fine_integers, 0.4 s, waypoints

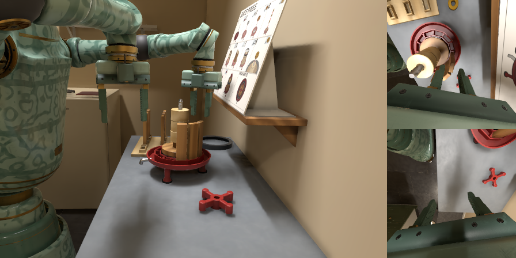R 394 -227 230, 3 -12 -99, 95 30 0, 76. L 591 -34 209, 0 0 -100, 89 -45 0, 32. Base. Camera 485 -851 362, 10 96 -24, 99 -10 4
39419,-22721,22989,18009,24503,-1140,7599,59127,-3431,20860,26733,16430,-10,3191,0,0,0

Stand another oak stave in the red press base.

39396,-22682,23008,18007,24499,-1139,7599,58060,2646,24980,25708,17955,-59,3191,6,13,0
